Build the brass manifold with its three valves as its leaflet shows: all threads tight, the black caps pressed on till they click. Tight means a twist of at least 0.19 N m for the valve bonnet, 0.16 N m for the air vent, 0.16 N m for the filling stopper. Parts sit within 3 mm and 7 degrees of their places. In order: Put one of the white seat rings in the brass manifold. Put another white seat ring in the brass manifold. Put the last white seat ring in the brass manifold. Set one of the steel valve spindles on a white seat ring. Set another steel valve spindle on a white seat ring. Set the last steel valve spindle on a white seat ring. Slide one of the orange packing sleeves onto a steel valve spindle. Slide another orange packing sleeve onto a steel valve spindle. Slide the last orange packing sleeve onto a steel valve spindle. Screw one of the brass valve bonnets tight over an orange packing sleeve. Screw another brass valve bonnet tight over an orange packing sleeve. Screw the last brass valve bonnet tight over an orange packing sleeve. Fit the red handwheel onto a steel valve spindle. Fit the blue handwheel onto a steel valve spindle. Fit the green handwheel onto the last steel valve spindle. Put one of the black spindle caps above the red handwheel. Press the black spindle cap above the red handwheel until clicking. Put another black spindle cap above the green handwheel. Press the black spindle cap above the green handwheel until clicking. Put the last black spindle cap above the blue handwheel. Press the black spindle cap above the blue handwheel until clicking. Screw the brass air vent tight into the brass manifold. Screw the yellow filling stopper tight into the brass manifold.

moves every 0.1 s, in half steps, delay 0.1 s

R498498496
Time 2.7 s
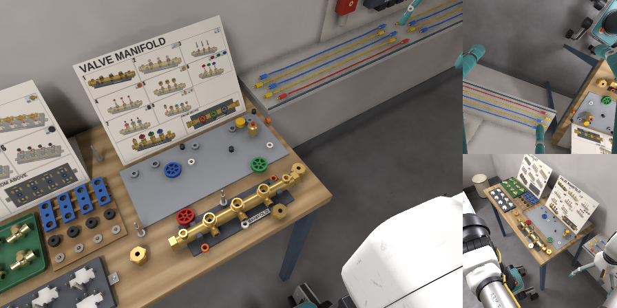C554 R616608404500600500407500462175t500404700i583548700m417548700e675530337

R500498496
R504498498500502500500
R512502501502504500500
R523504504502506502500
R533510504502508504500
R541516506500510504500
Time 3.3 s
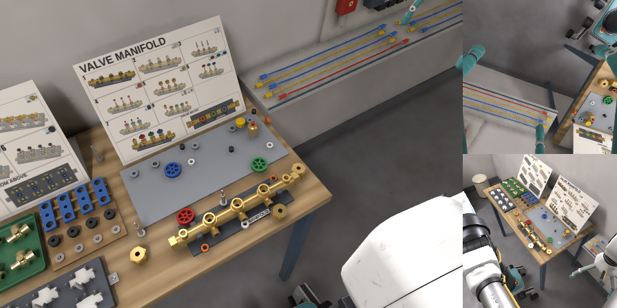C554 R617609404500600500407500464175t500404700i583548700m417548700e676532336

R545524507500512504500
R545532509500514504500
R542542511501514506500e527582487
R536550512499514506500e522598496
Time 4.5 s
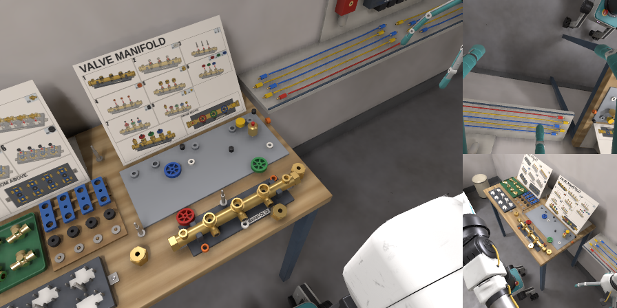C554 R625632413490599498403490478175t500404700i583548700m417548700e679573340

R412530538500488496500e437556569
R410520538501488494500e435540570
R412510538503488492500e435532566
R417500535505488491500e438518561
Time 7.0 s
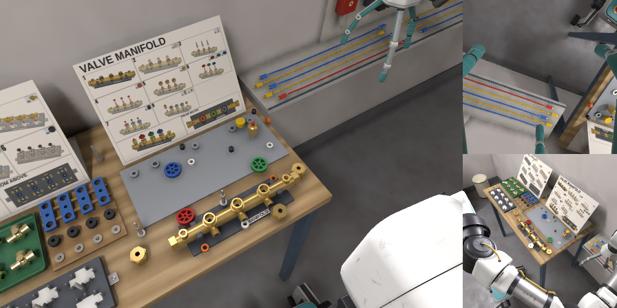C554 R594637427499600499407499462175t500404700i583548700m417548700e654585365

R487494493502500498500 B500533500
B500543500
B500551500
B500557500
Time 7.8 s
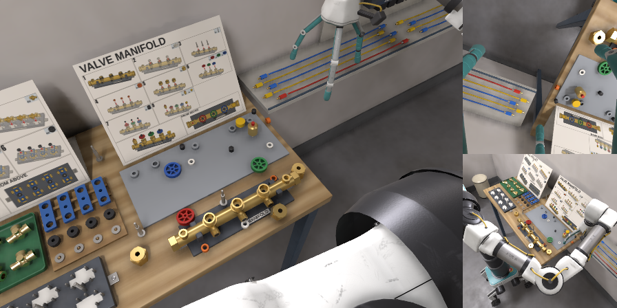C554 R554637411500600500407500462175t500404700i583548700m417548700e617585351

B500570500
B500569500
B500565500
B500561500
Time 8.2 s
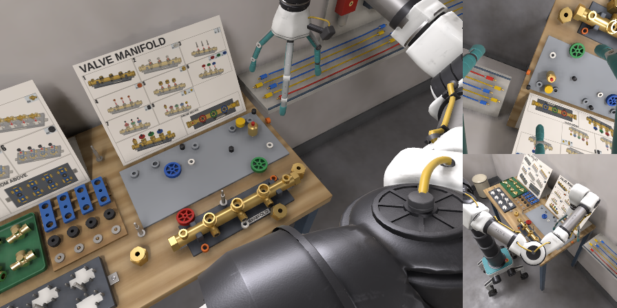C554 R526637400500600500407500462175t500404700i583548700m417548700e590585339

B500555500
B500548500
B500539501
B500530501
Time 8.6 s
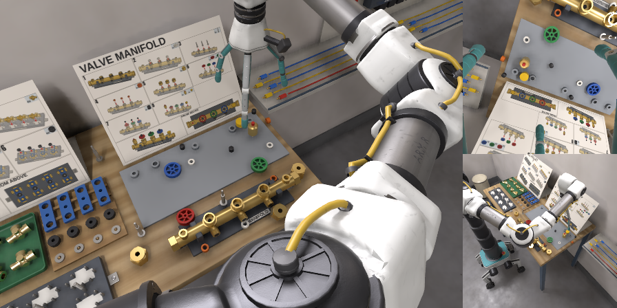C554 R505637391500600500407500462175t500404700i583548700m417548700e569585330

B500520500
B500511500
hold
hold
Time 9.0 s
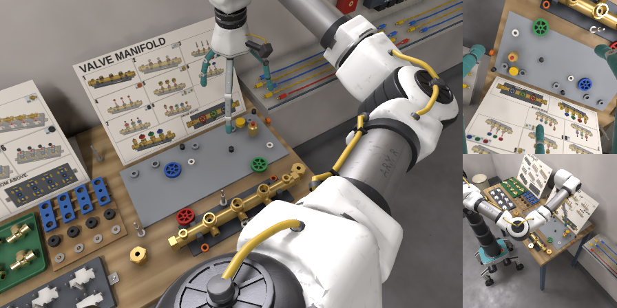C554 R498637389500600500408500462175t500404700i583548700m417548700e560585326

R502498498
hold
hold
R493492495
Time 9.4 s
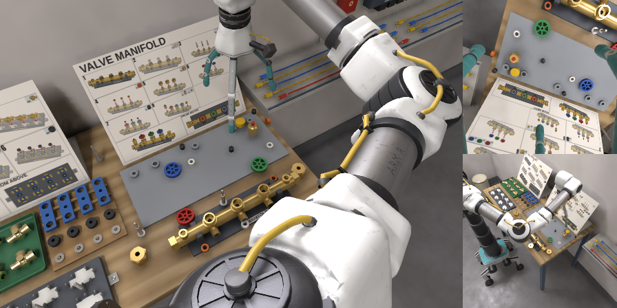C554 R500637389500600500407500462175t500404700i583548700m417548700e560585326

R495480494t500506500i495497500m505497500
R498462496t500512500i490494500m510494500
R498430496t500512500i490494500m510494500e503460508
R498402496t500511500i491495500m509495500e503436512
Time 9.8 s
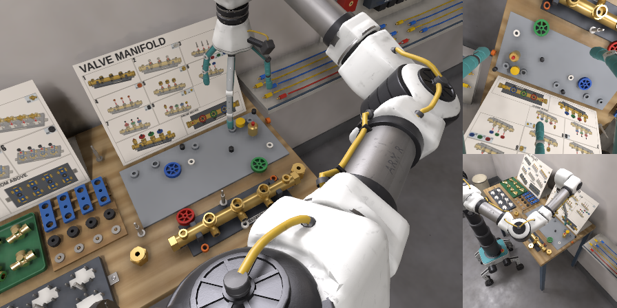C554 R499634389500600500408500462160t500414700i575543700m425543700e559584327

R498376496t500511500i490495500m510495500e500416516
R498364496t500511500i491495500m509495500e501408512
R500360496t500511500i491495500m509495500e497404512
R500366496t500511500i491494500m509494500
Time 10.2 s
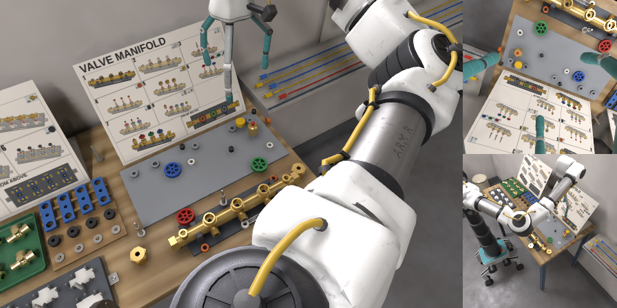C554 R499616389500600500408500462133t500428700i563537700m437537700e559573329

R502388496500498500500t500511500i491494500m509494500
R504418496500496500500t500511500i490494500m510494500
R510470497500492500500t500511500i490495500m510495500
R518518500500490500500t500511500i490495500m510495500
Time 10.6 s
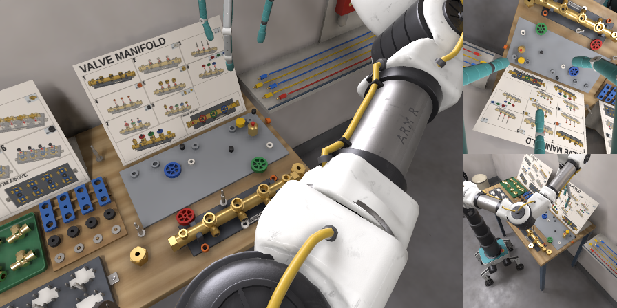C554 R499599389500600500408500461104t500443700i551529700m449529700e557562331

R526568501500486500500t500512500i490494500m510494500
R532602502500484500500t500512500i490494500m510494500
R534622502500484500500t500512500i490494500m510494500e546508465
R538632502500484500500t500512500i489494500m511494500e542506465
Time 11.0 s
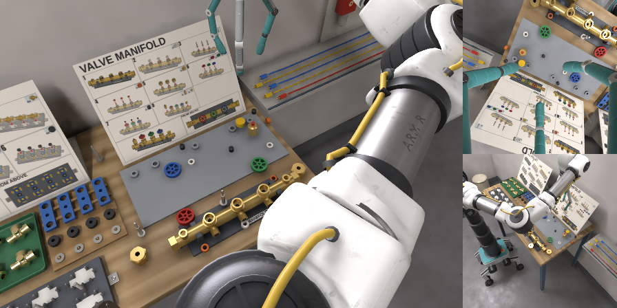C554 R503610390500600500411500454074t500459700i538522700m462522700e560565329

R538634502500484500500t500512500i489494500m511494500
R538636500500484500500t500513500i489494500m511494500
R538636502502484500500t500511500i489494500m511494500
R538636502502484500500t500506500i495497500m505497500
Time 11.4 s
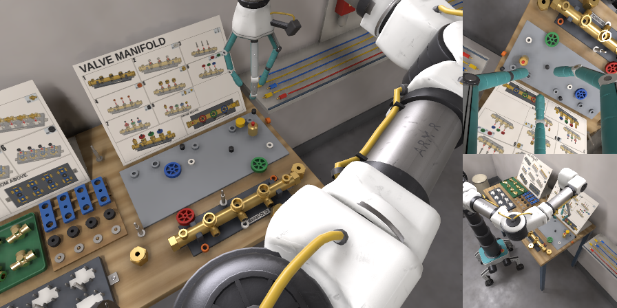C554 R510631390500600499416500446042t500475700i525514700m475514700e566567324

R538636502502484500500t500503500i495497500m505497500
R540636502502484500500t500504499i496497499m504497499
R541636504502484500500t500508498i490494497m510494497
R539634504502484500500t500499500i499499500m501499500
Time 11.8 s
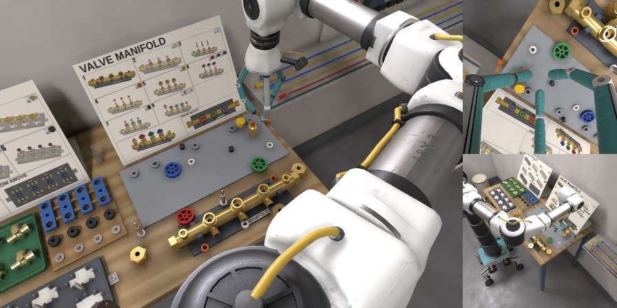C554 R516654391500600500421500439026t500482699i517510699m483510699e569572321

R534630502500486500500t500497501
R530620501500490500500
R520596500
R512570499
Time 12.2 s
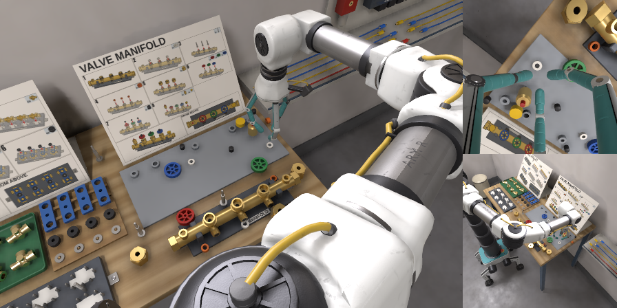C554 R522675392500600499425500433026t500480700i517510700m483510700e569578320

R504540498
hold
R500504496502500500500
hold
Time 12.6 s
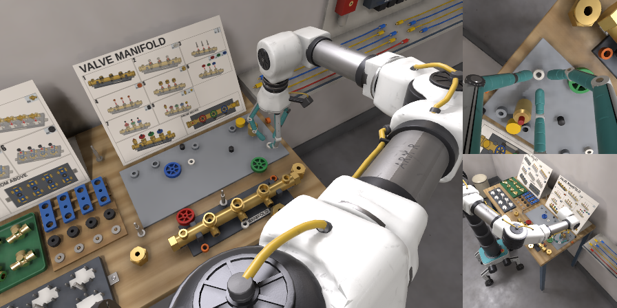C554 R523682393500600500426500433026t500480700i517510700m483510700e568581320

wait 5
R500496498
hold
hold
R500506498
R500516500
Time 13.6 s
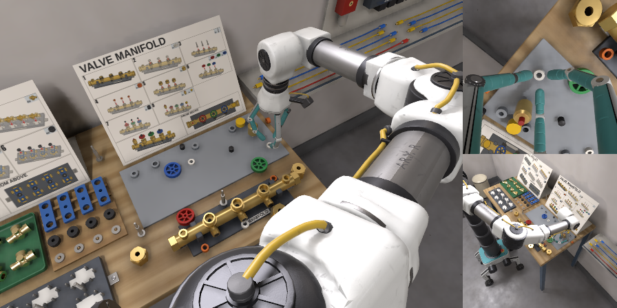C554 R523682393500600500426500433026t500480700i517510700m483510700e568581320

R500526500500498500500
R500528498t500503500i497499500m503499500
R500520498t500506500i496498500m504498500
R500512496i495497500m505497500
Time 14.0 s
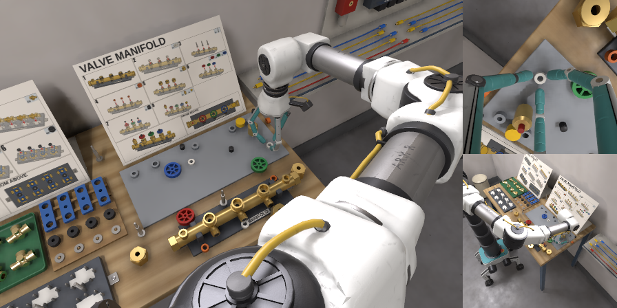C554 R523686393500600500426500432023t500482700i516509700m484509700e567582321

Rt500506500i496497500m504497500
Rt500506500i496497500m504497500
Rt500502499i498499499m502499499
Rt500505497i493496497m507496497
Rt500506497i491495496m509495496
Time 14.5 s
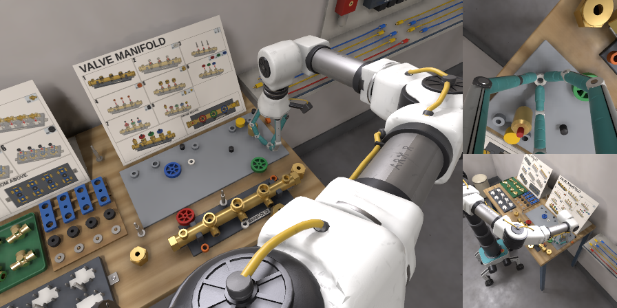C554 R523687393500600500426500432013t500488700i512507700m488507700e567583321

Rt500506498
Rt500505499i492496498m507496498
Rt500506498i491495497m509495497
Rt500507498i490494496m510494496
Rt500508497i489494495m512494495
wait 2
R497484494
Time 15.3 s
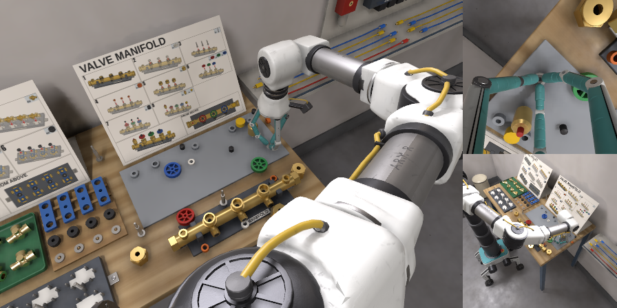C554 R523687393500600500426500432007t500491698i509505698m491505698e567583321

R497466488
R492444467500498500500
R489432439500494500500
R483438403500490500500
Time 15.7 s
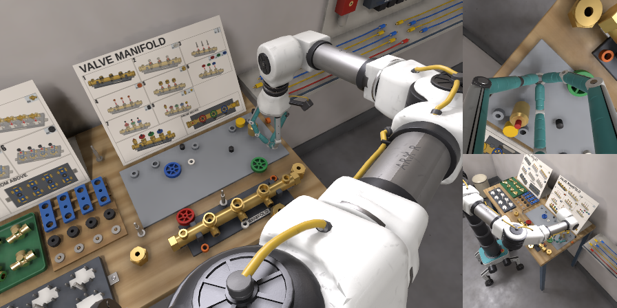C554 R523682391500600500427500432007t500491698i509505698m491505698e568581320

R479448380500488500500
R477460364498486500500
R476466360498486500500
R477470362498486500500
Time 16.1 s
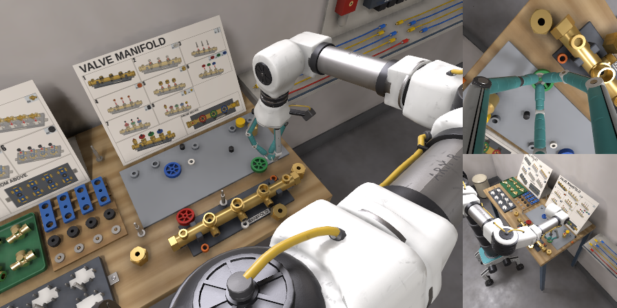C554 R520674373500600501431501427007t500491698i509505698m491505698e577575311

R478472372498486500500
R480476396498486502500
R485482423498488500500
R491488453
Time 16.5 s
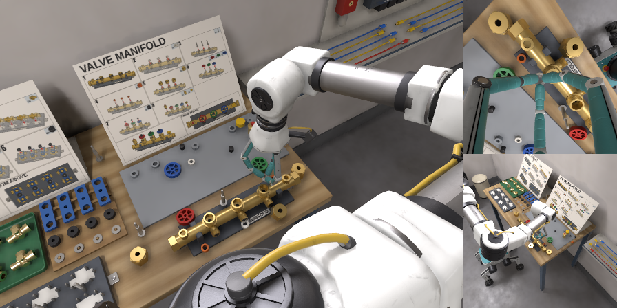C554 R517670353500600501437501422007t500491698i509505698m491505698e584570303

hold
hold
R498498496498500500500
hold
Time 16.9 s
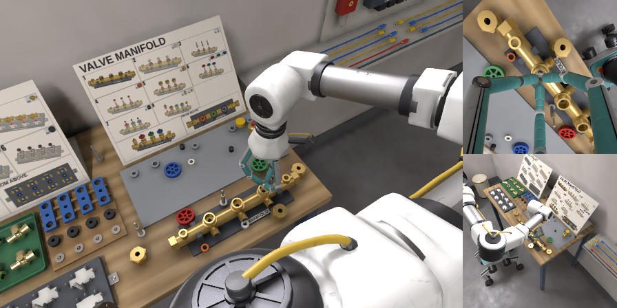C554 R516669349500600500439501421007t500491698i509505698m491505698e585569301

hold
R498508496
R498516496
R498520496
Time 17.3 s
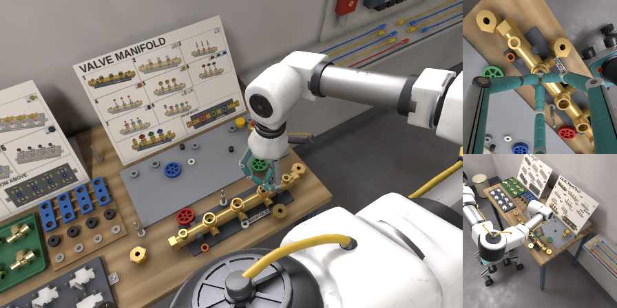C554 R516670349500600500439500421007t500491698i509505698m491505698e585569301

R498518496
R498516496
R498514496
hold
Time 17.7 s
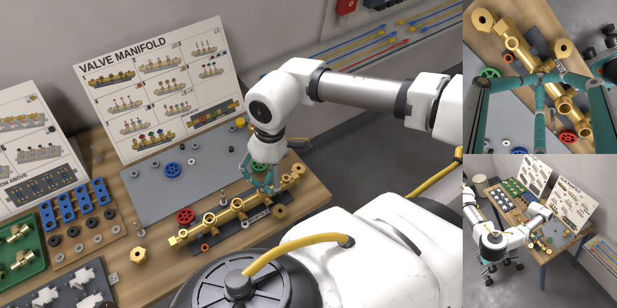C554 R516674349500600500439500421007t500491698i509505698m491505698e584570302

hold
hold
hold
R498498498500502500500m511494496
R498498498500504500500t500504498i493496497m507496497
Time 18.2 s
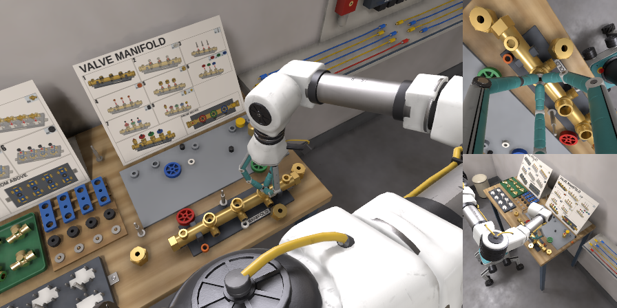C554 R516675349500600500439500421007t500491698i509505698m491505698e584571302

Rt500496501i501500500m499501500
Rt500491501i506504501m494504501
Rt500491501i507505501m493505501
R498494496t500494501m494503501
